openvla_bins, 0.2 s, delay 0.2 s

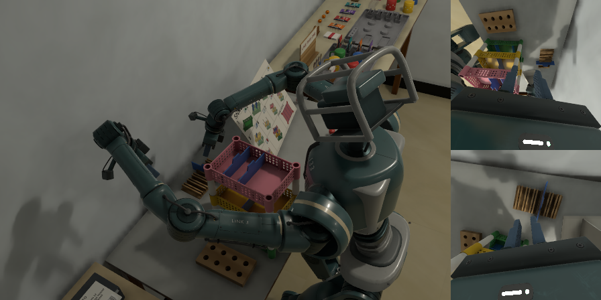R -70 3 1552, -23 66 72, 17 -70 69, 20. L -220 60 1221, 38 47 80, -64 -49 59, 34. Base. Camera 1291, -10 -71 -70

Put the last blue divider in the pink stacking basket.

122 136 159 128 150 142 47 128 128 128 128 128 128 78 128 128 128
